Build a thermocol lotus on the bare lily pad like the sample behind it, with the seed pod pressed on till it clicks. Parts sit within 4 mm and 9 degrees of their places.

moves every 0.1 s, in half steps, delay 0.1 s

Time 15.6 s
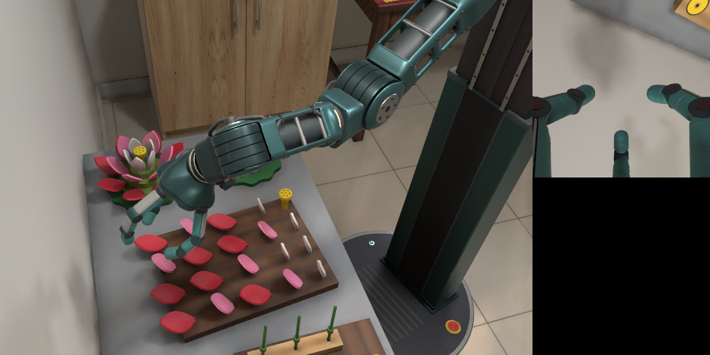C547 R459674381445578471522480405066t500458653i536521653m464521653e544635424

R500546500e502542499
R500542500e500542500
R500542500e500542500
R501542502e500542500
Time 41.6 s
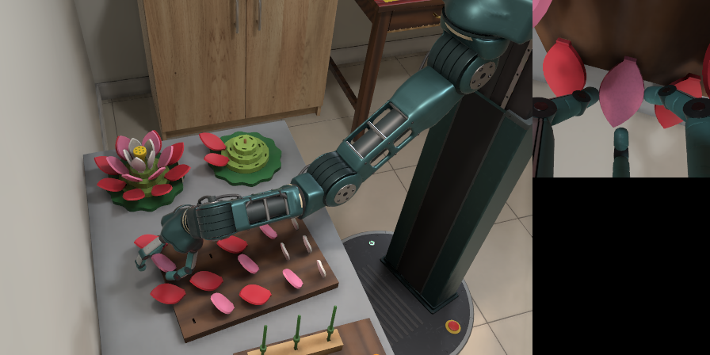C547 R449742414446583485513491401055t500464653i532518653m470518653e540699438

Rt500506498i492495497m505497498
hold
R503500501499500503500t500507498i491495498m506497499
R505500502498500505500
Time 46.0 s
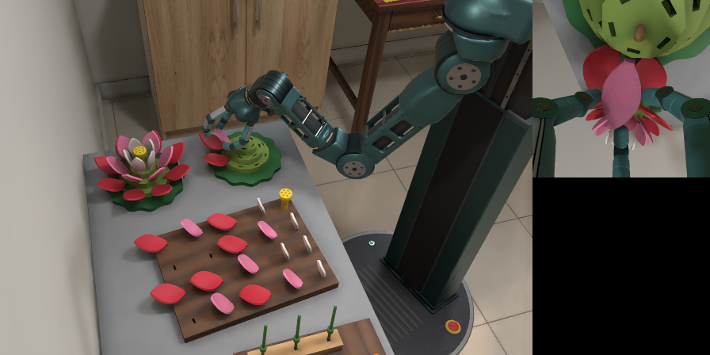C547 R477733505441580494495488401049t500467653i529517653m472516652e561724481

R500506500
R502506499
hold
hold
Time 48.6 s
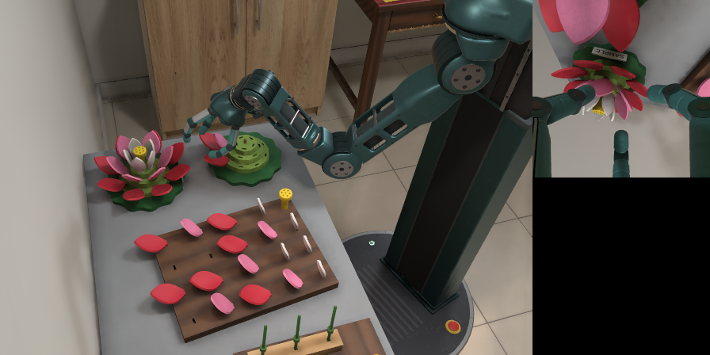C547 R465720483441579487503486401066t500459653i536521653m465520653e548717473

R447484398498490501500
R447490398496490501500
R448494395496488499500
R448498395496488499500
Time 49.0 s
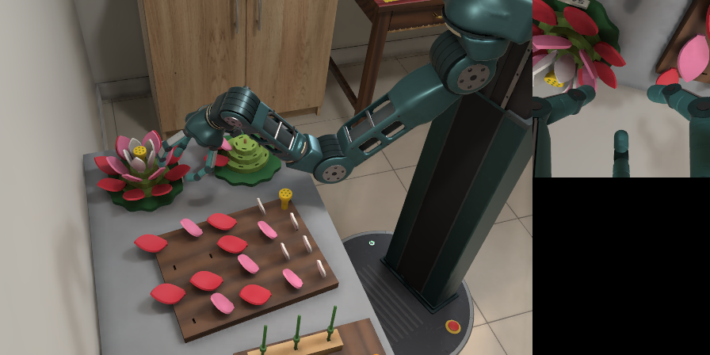C547 R454718459442579481511484402066t500459653i536521653m464520653e541709462

R450504399496490501500
R452510407497490503500
R457514415496490501500
R464522428496492501500
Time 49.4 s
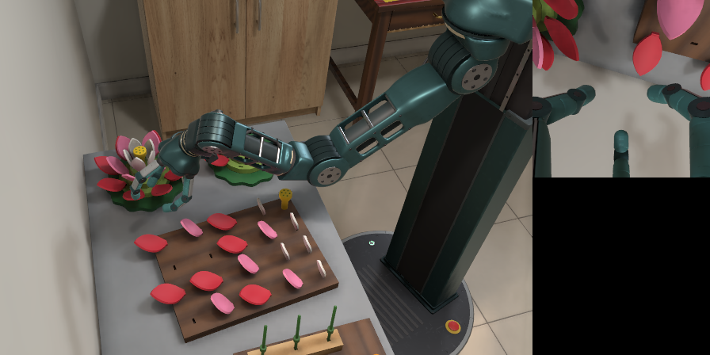C547 R443720438444579474518482403066t500459653i536521653m465520653e535701453

R471528442498494501500
R482534462498496501500
R491536480
R497530492
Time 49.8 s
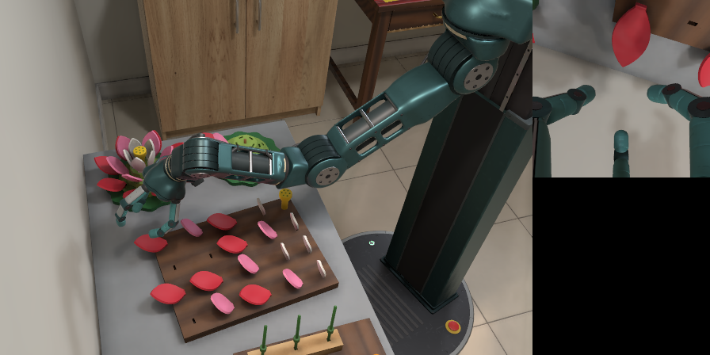C547 R439727429445578472521481404066t500459653i536521653m464520653e534698449

R500520500
R501510502
hold
hold
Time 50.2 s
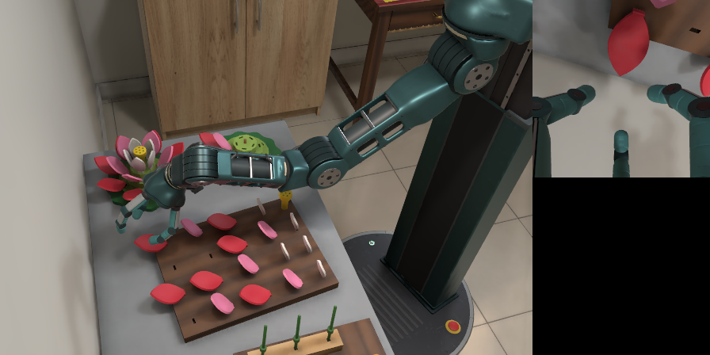C547 R439730429444578472521480404066t500459653i536521653m465520653e535699450

R502510499
R503522501
R503538501
R503548501
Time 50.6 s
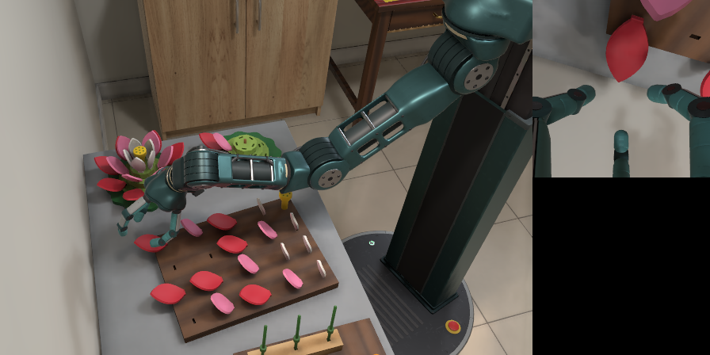C547 R439734429445578472521480404066t500459653i536521653m464520653e536700450

R503548501
R503540501
R500528500
R500518500
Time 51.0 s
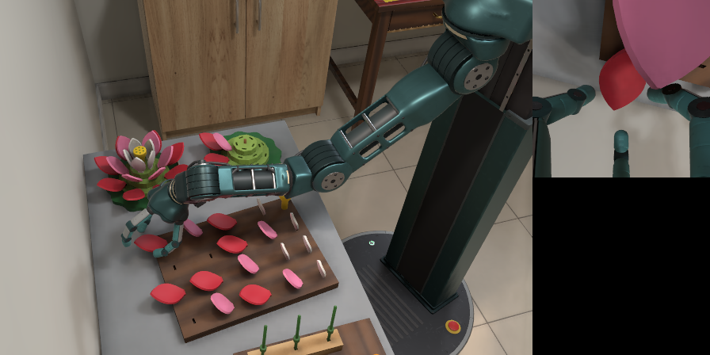C547 R440743429444578472521480404066t500459653i536521653m465520653e537702450

R500510500
hold
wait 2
Rt500506500i495497500m505497500
hold
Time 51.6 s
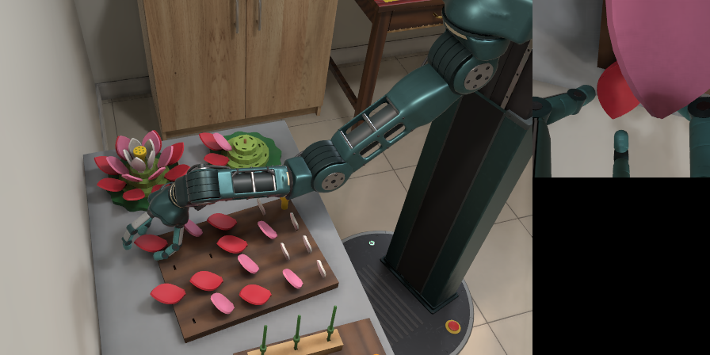C547 R440745429444578472521480404066t500459653i536521653m465520653e537702450

Rt500506500i495497500
Rt500502499i497498499m503498499
Rt500505498i492496497m507496497
Rt500505498
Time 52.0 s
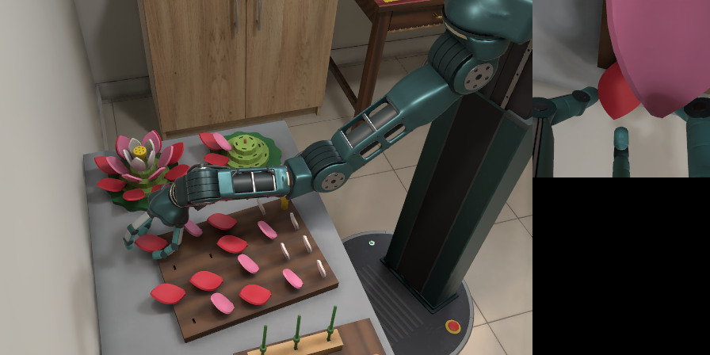C547 R440745429444578472521480404056t500463653i532519653m470517653e537702450

R501498502t500507498i492496498m506497498
R503494501
R504490501t500506499
R503482501
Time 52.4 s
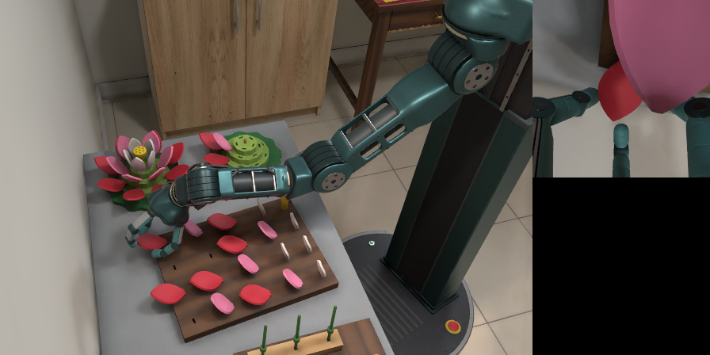C547 R440744429444578472521480404049t500465652i531518652m476514650e538703451

R500474500
R500466500
R500458500
R501450502t500504499i496497499m499501501
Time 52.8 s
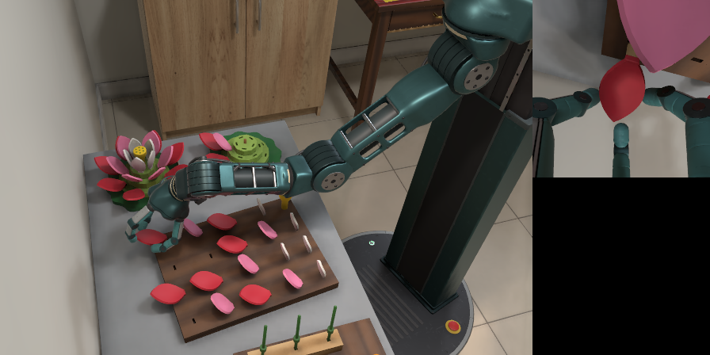C547 R440737429444578472521480404047t500466652i530517652m477514650e537702450

R510444511500494500500t500503499i497498499m498501501
R522442526500486500500t500502499i498499499m497502501
R539452546500478500500t500501500i499499500m497502501
R557464565498468501500
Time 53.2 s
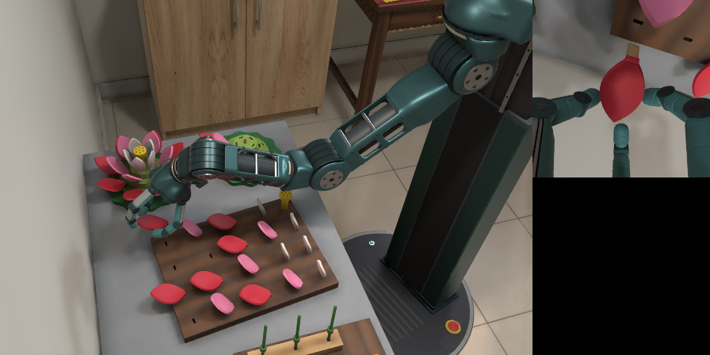C547 R444725433446578468528481406049t500466652i530517652m475515651e538704454

R568480578498460501500t500503499i496497499m501499499
R572494585498456501500t500504499i494496499m503498499
R573506587498456501500t500505499
R575514586498456501500
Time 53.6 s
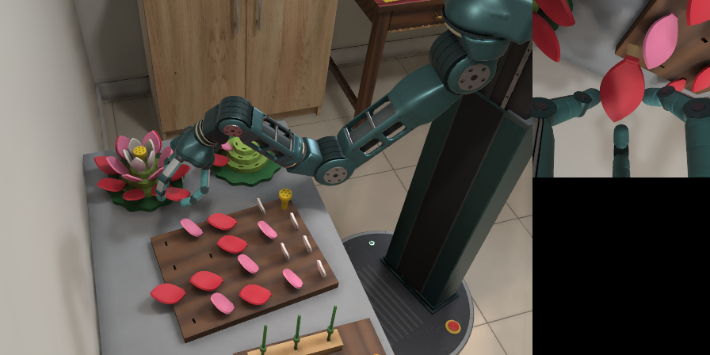C547 R459722450458577452555480419048t500466652i529517652m475514651e546715470

R574520584500456500500t500503499i496498499
R572526583500458500500t500502500i498498499m499501501
R568528578498460501500i498499499m498501501
R561528570498462501500t500501500i499499500m497502501
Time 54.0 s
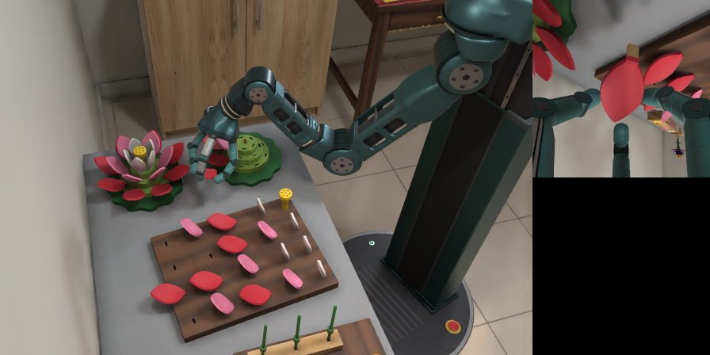C547 R475726468474577441578480440047t500466652i529517652m476514651e555721483

R554528562500468500500i499499500
R546526552499472498500i499499500
R537524540499478498500t500501500i499499500
R528522532500484500500m499501501
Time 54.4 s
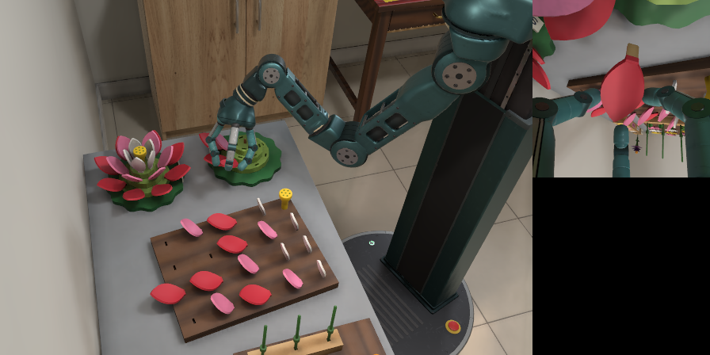C547 R487732481489576436590480460050t500466652i530517652m473515652e560722490

R519518523500488500500i499499500
R510514511500494500500
R503510503500498500500
Rt500501500
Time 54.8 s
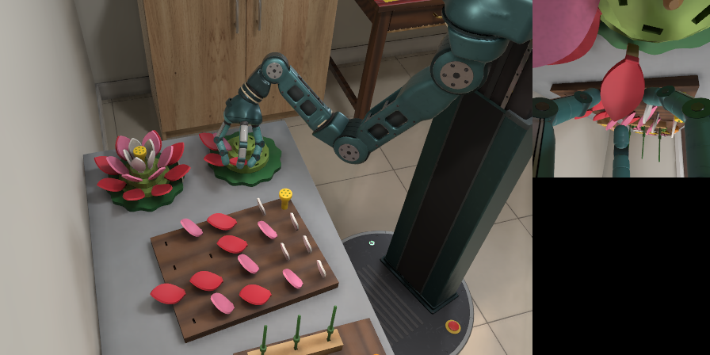C547 R491736485493576435592480467051t500466653i530518653m472516652e562723492

hold
hold
R500506500501502497500
R497512499501504497500
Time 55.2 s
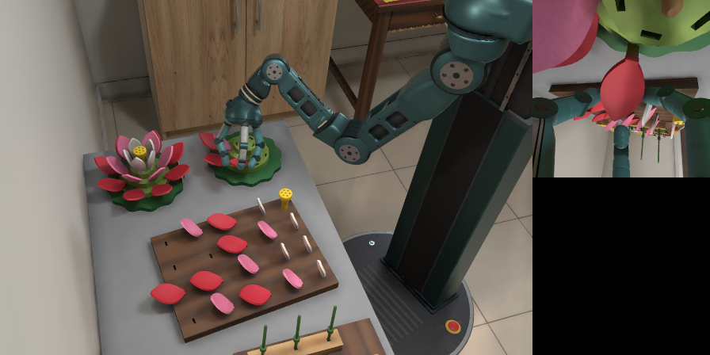C547 R491736485493576435592480467051t500466653i531518653m472516652e562723492

R497512499i499499499
R500510500
R502508499
R502506499
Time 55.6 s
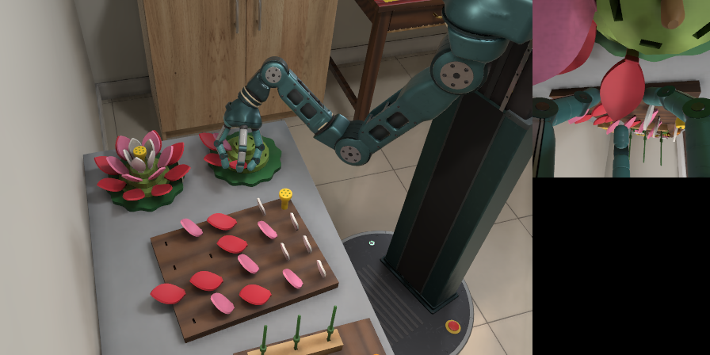C547 R491739485493576436591479465051t500466653i531518652m472516652e563723491

hold
R498502501
R496502501
R498502501
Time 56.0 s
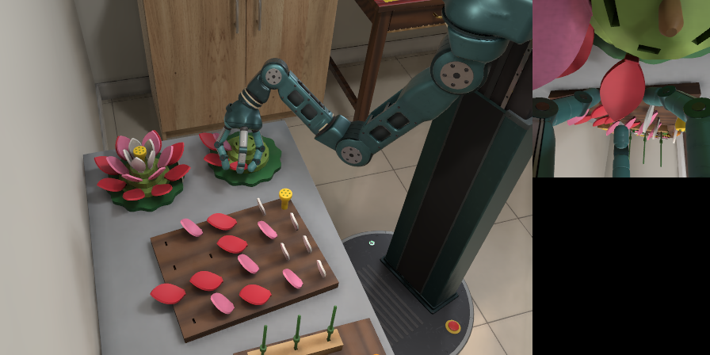C547 R490739485493576436591479465051t500466653i531518652m472516652e563723491

R500504500
R502504499
hold
hold
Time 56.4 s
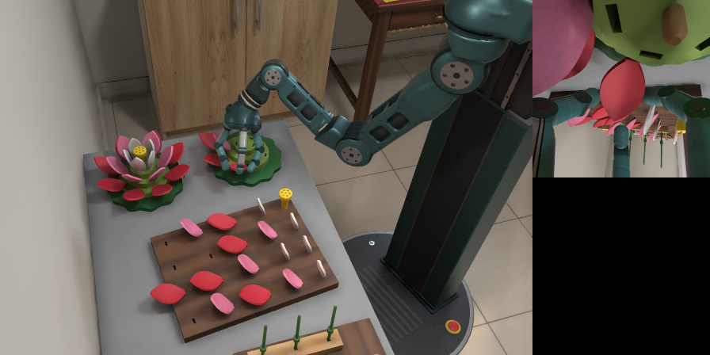C547 R491740485493576436591479465051t500466653i531518652m472516652e563724491

R500506500501502502500
R502510499501504502500
R502510499
R500508500
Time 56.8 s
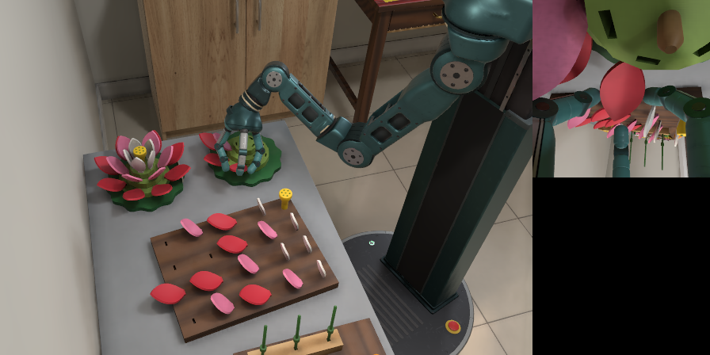C547 R491742485491576436591480464052t500466653i531518652m472516652e564725490

R500506500
hold
hold
Rt500501500
R500502500t500501500i499500500
